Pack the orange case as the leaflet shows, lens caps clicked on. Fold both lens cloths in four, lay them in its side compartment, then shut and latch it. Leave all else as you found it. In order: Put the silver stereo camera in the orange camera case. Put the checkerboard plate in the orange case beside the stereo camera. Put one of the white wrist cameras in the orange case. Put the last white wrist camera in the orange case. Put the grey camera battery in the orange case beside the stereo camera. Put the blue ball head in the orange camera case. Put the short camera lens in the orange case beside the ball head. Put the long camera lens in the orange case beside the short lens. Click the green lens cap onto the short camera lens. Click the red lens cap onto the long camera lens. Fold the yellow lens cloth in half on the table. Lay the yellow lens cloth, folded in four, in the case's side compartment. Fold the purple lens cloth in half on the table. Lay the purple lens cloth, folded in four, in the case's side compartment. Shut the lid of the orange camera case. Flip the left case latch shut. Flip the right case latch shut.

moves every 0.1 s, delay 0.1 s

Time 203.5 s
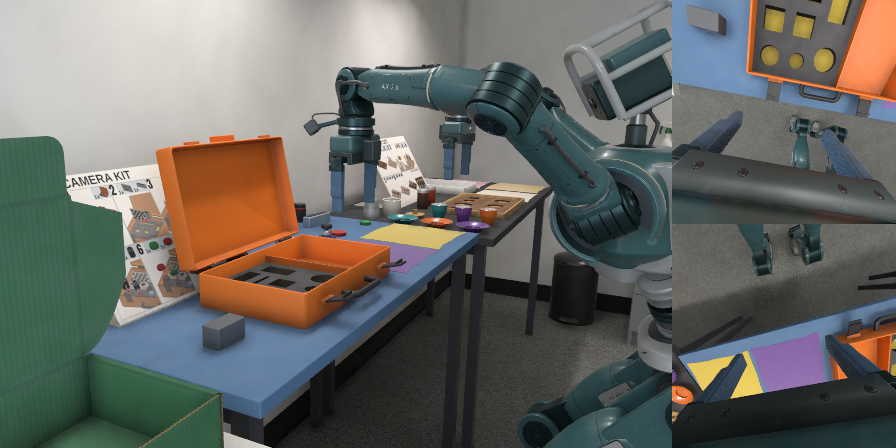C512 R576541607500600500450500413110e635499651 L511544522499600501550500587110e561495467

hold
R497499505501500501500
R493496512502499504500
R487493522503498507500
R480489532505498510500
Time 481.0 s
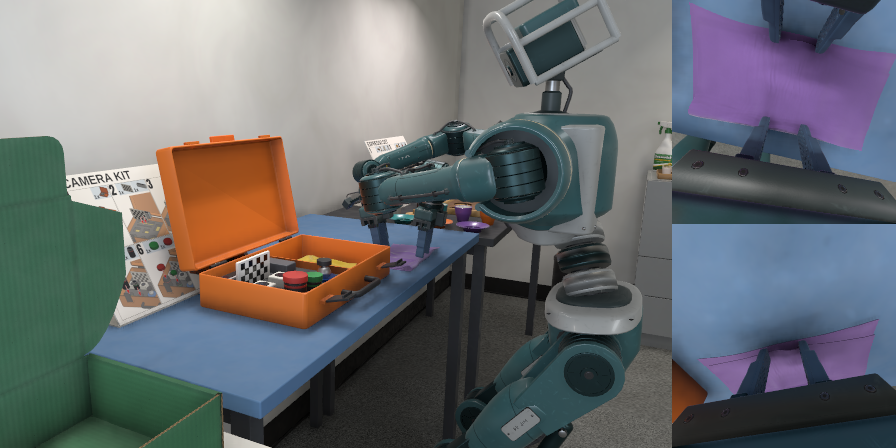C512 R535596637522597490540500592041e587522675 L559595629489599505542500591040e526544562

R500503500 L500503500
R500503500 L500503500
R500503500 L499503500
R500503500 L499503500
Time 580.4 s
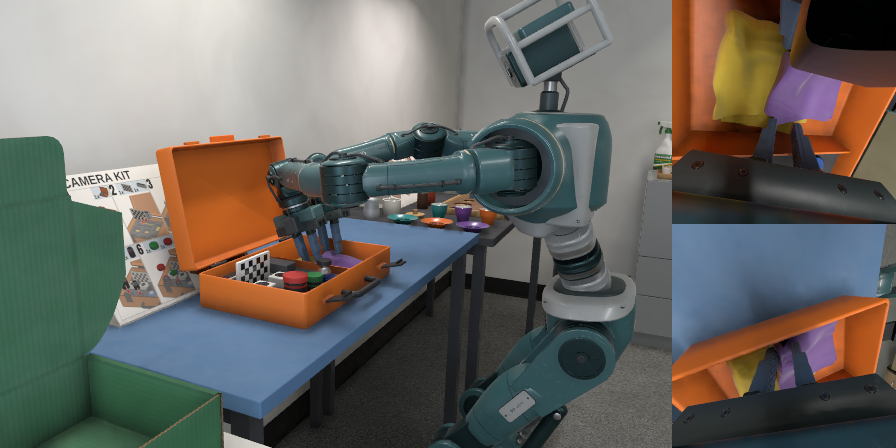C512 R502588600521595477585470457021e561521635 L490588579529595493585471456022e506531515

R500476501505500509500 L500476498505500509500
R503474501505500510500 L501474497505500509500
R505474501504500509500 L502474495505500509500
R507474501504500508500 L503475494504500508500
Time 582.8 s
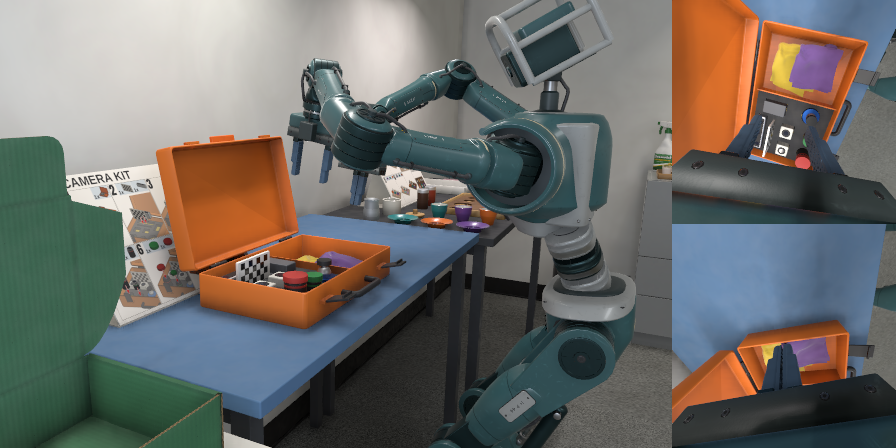C512 R516560615483598494588512455001e583482660 L487535570484598512587520455061e513511496

R509496519501500504500 L481460501502500507500e501482511
R508496520502500504500 L478465503501500507500
R508496520502500504500 L477471504502499507500
R508497520501500504500 L474479507502500506500
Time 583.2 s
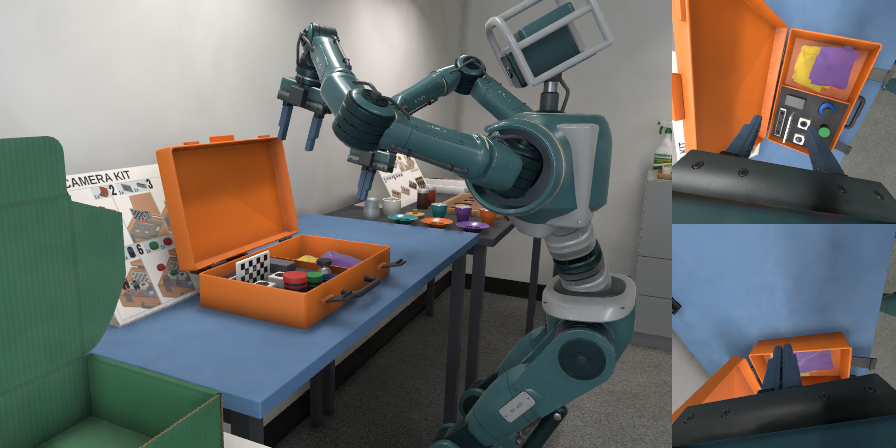C512 R520559624476597496587519455001e590479666 L479517570474595514585530456061e513503501

R507497520501500504500 L470485510502500505500
R507498521502500504500e517494510 L465490514502500504500
R507497522502500504500e517495509 L461493516502500504500
R506497522501500504500e517498511 L461497517502500504500
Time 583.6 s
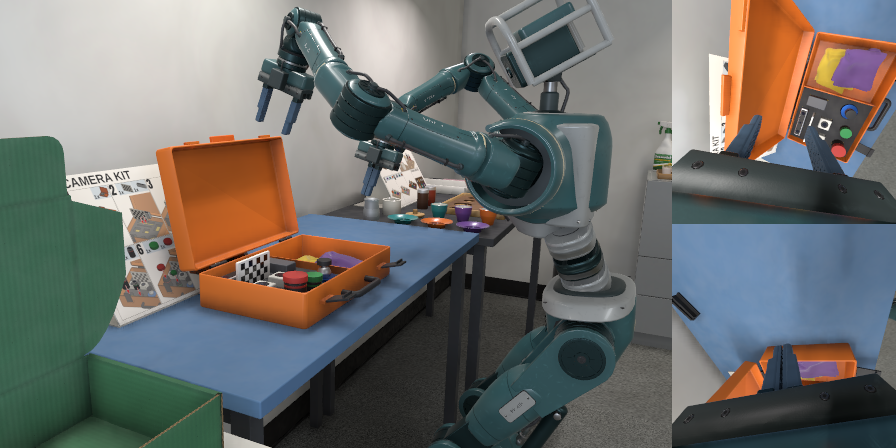C512 R523557633470595498586526456001e598476672 L465510575467593517582537457061e512500508

R506498522501500504500 L463500518
R506499519502500503500 L468503516501500502500
R504499517502500502500 L473506514
R503499513501500502500 L480507510
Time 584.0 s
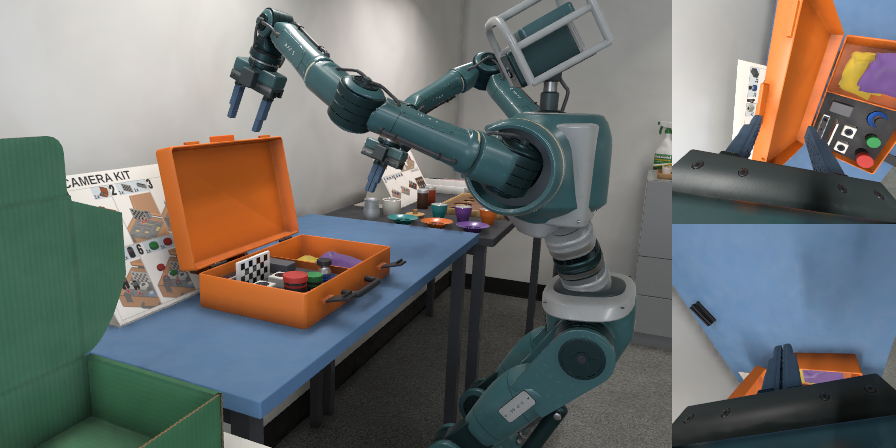C512 R525556642464593499584532456001e605476676 L450509582464591519581541458061e511498522

R502500509500500502500 L487505508
L493502504
R501500501 L497501501500500501500
hold
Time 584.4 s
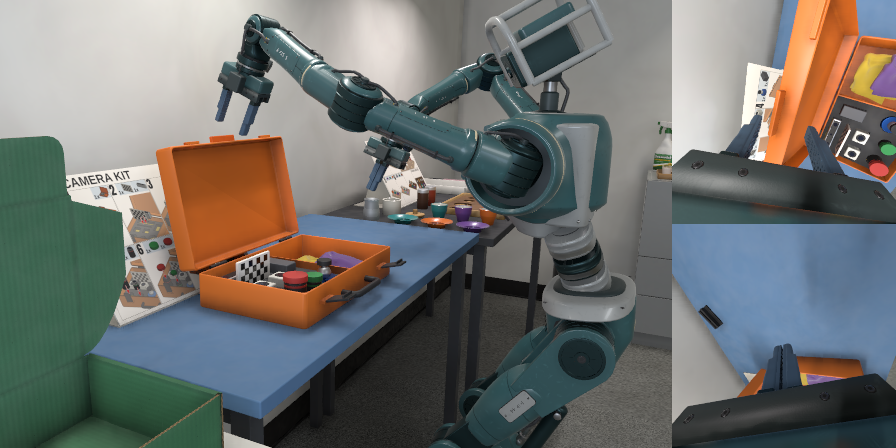C512 R526556646462592500583534457001e608476679 L443511585463591519581541458061e511498529

hold
hold
L499502501500500500495
L498505502
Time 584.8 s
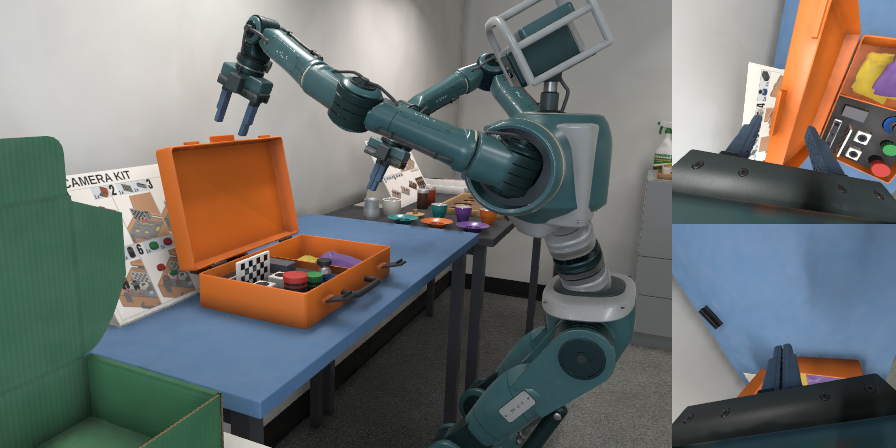C512 R526556646462592500583534457001e609476679 L443511585463591519580542458061e511498529

L497509502
L495512503500500500497
L494514503
L494515503
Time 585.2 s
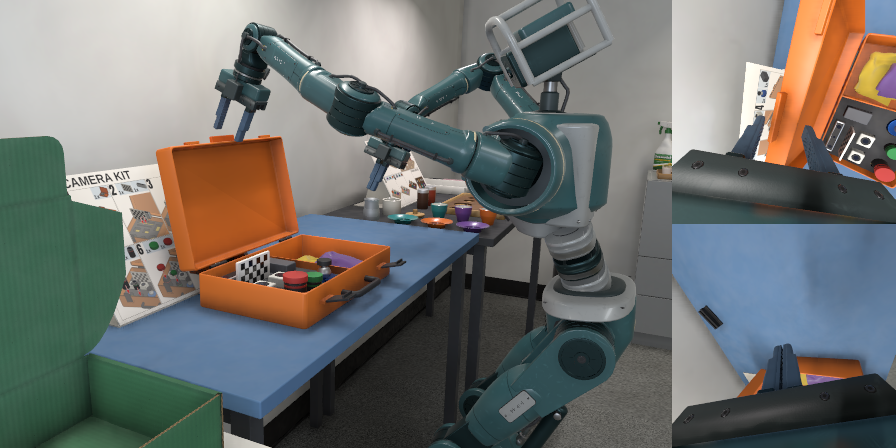C512 R526556646462592500583534457001e609476679 L441516586463591519581542458053e510500529

L495515503
L495514503e499504499
L495512503
L496510502500499501500
